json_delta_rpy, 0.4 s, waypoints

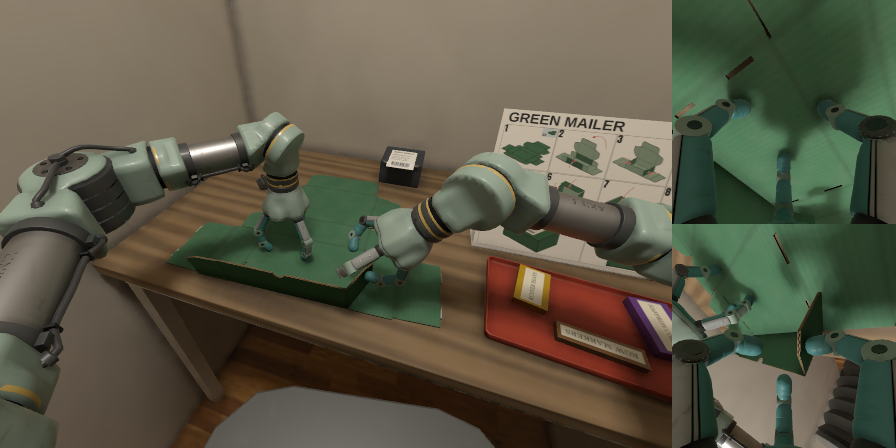R 449 31 885, 9 65 -75, -91 -25 -33, 49, tips 0 -32 133, 28 17 133, -28 16 133. L 562 180 817, 0 0 -100, 98 -18 0, 82, tips 0 49 147, 43 -24 146, -43 -25 146. Base. Head 8 38. Camera 108 11 1250, 77 11 -62, 14 -99 0

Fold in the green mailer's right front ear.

{"right": {"position": {"x": -1.6, "y": 73.6, "z": -12.8}, "rotation": {"roll": -0.1, "pitch": -0.1, "yaw": -2.4}, "grip": 0.35, "thumb": {"thumb_x": 0.0, "thumb_y": -0.1, "thumb_z": 0.0}, "index": {"index_x": -0.8, "index_y": -1.6, "index_z": 0.0}, "middle": {"middle_x": -0.1, "middle_y": 0.1, "middle_z": -0.1}}, "left": {"position": {"x": -1.8, "y": 1.7, "z": -15.9}, "rotation": {"roll": -0.3, "pitch": -0.1, "yaw": 0.2}, "grip": 0.57, "thumb": {"thumb_x": 0.0, "thumb_y": -1.0, "thumb_z": 0.0}, "index": {"index_x": -3.0, "index_y": -2.0, "index_z": 1.8}, "middle": {"middle_x": 2.0, "middle_y": -1.1, "middle_z": 1.2}}, "base": {"forward": 0.0, "left": -0.1, "turn_left": 0.0}, "head": {"pan": 0.1, "tilt": 0.0}}
